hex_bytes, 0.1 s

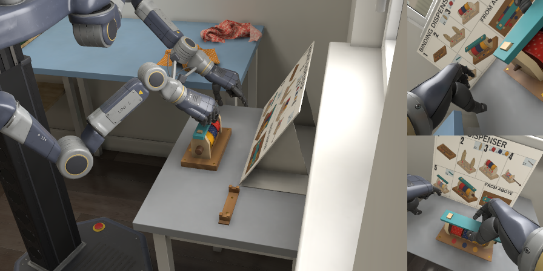R -33 778 1200, 11 91 40, 96 1 -27, 22, tips 15 20 125, 15 69 126, 6 45 63, -10 43 56, -22 42 51. L 54 829 1367, 29 95 8, -85 22 47, 55, tips 15 1 124, 15 -95 126, 6 -43 74, -10 -41 66, -21 -39 60. Base. Camera 895, -3 57 82, 100 5 0

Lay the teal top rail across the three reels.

800800800800800800A3A8007D98008018398008007F38338008008008077DD8238008008008008008006D2800800800800800800800800800800800800800800800800800800
